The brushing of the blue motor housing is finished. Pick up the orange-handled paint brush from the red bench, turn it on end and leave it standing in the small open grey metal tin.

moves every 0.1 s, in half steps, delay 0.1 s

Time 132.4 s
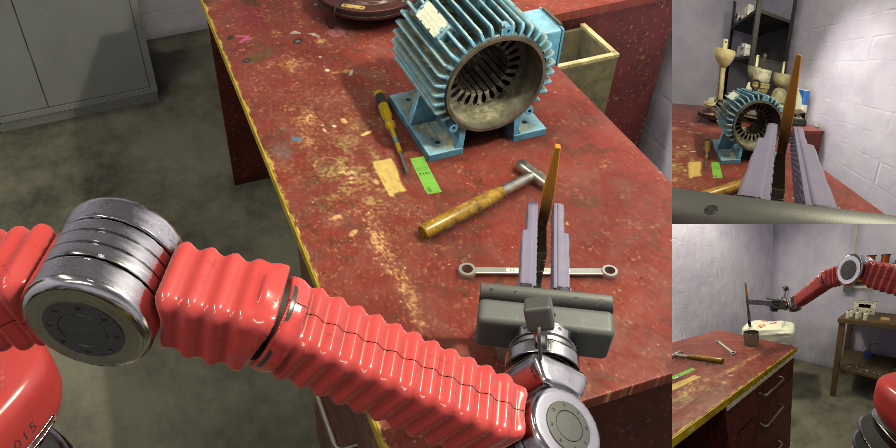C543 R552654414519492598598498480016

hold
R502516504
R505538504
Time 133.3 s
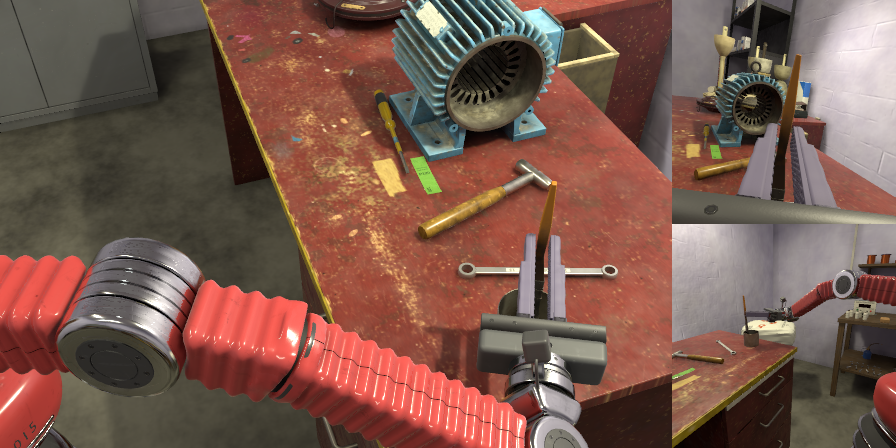C543 R555672417519492598598499481016

R500514509
hold
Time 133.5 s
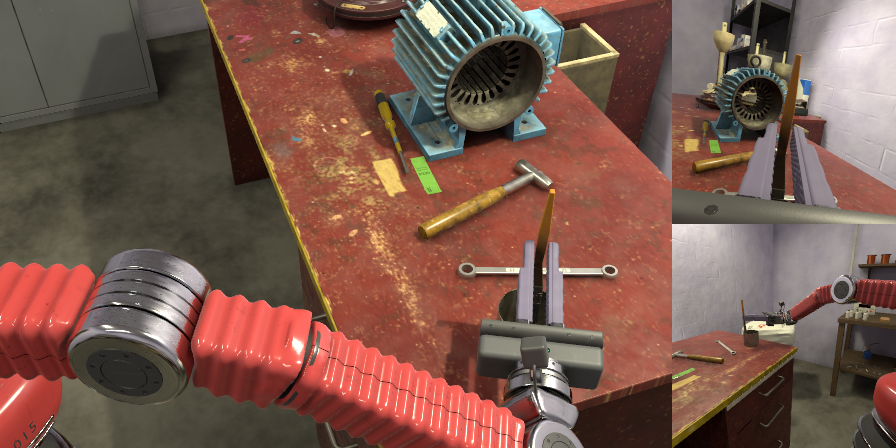C543 R555676419519492598598499480016

hold
R500498500
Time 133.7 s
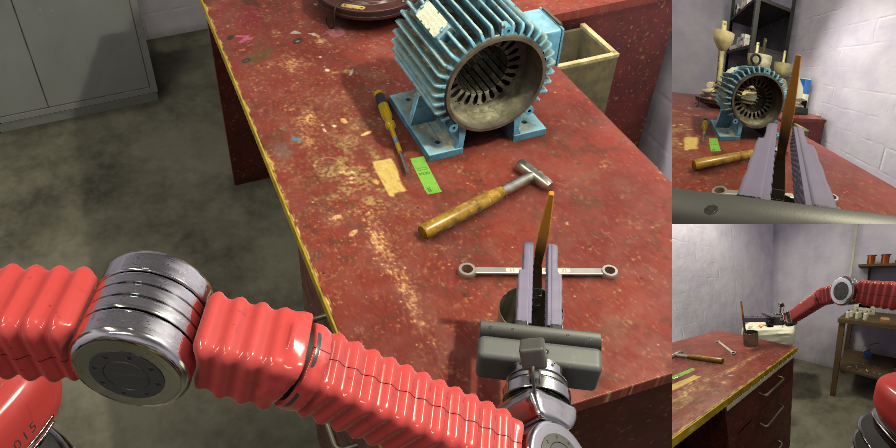C543 R555676419520492598598498480016

hold
hold
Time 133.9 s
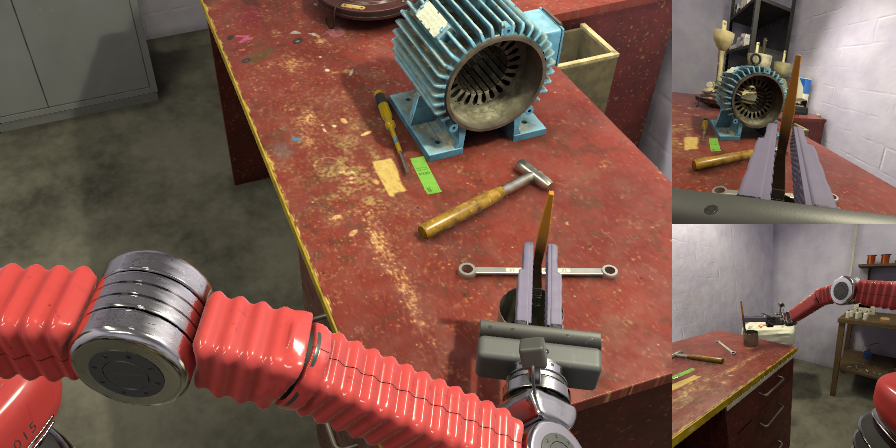C543 R555676419519492598598498480016

R498498501
R498502501
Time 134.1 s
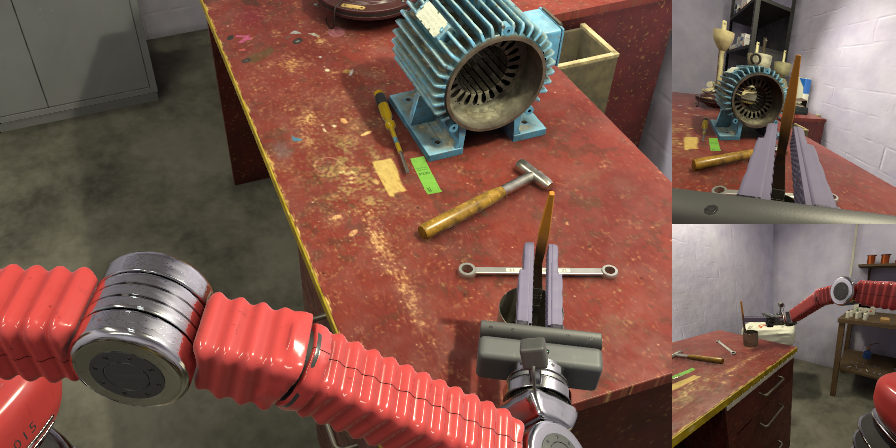C543 R555676419519492598598499480016

R498506501
R498510501
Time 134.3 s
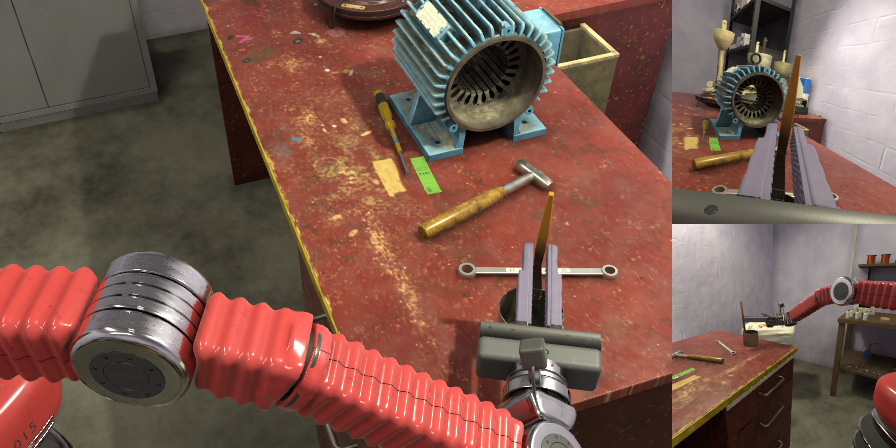C543 R555677419519492598598498480016

R499510503
R501510502
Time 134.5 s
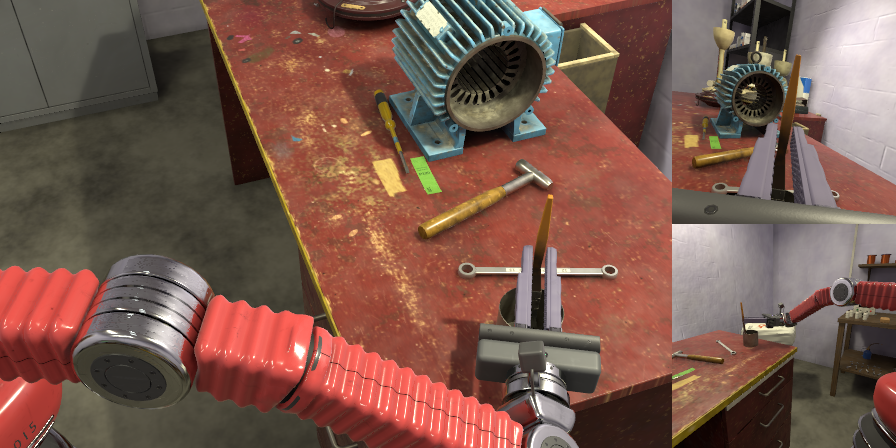C543 R555678419519492598598498480016

R501510502
R498498501
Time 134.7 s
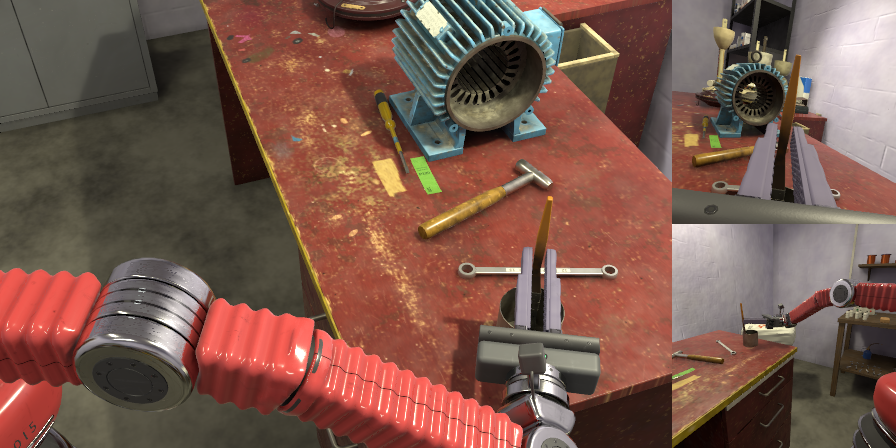C543 R555678419519492598598499481016

R498498501
hold
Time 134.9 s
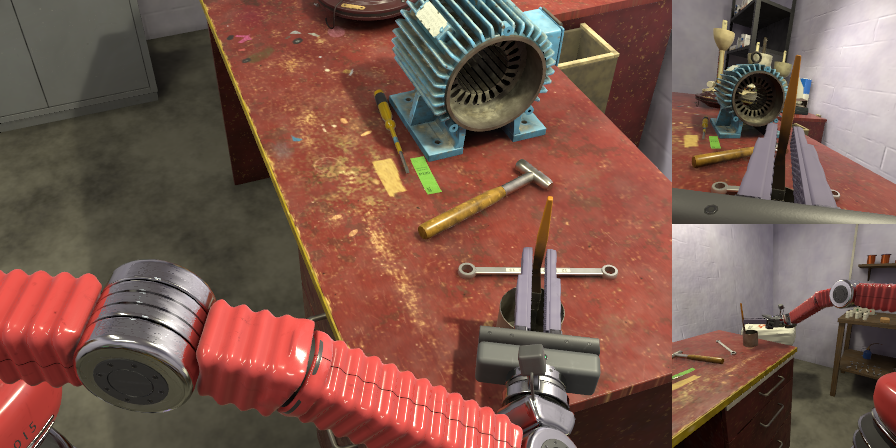C543 R555678419520492598598498480016

hold
hold
hold
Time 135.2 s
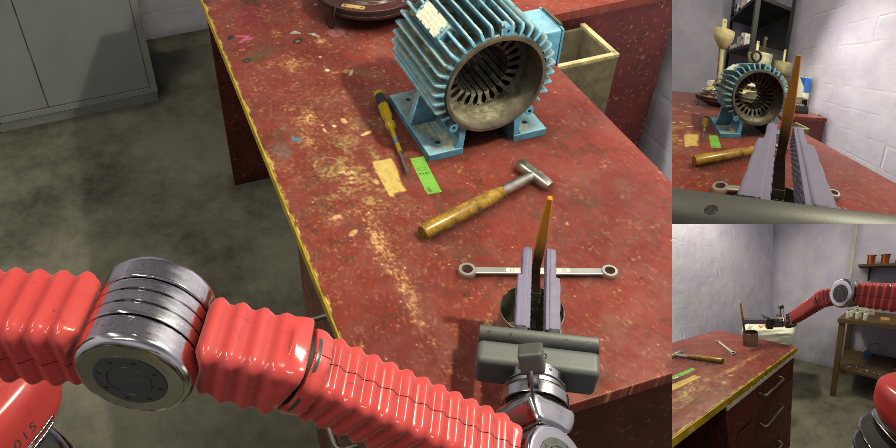C543 R555678419519492598598499480016

R500498500499500498520
hold
hold
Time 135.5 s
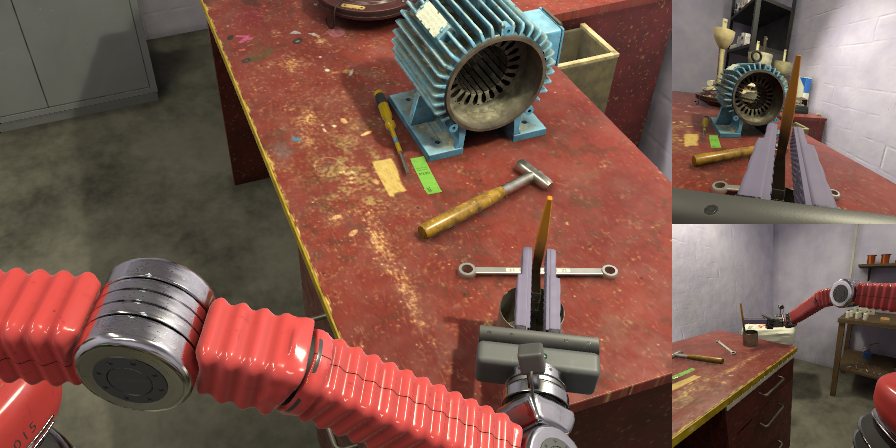C543 R555678419519492598598498480016

R499496498500500500500
hold
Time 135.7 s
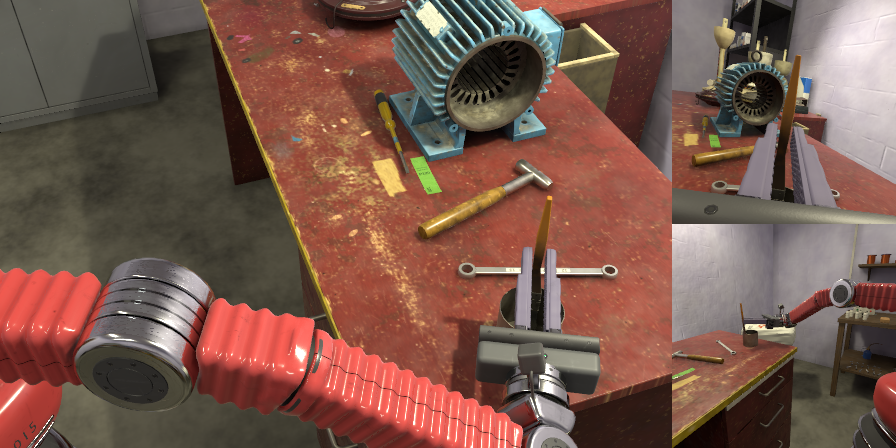C543 R555678419519492598598498480018

hold
hold
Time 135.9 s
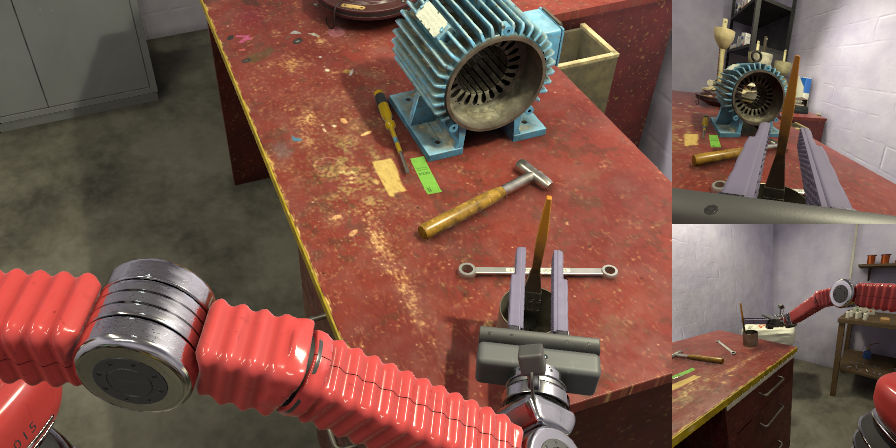C543 R555678419519492598598498480036

hold
R499498498500500500540
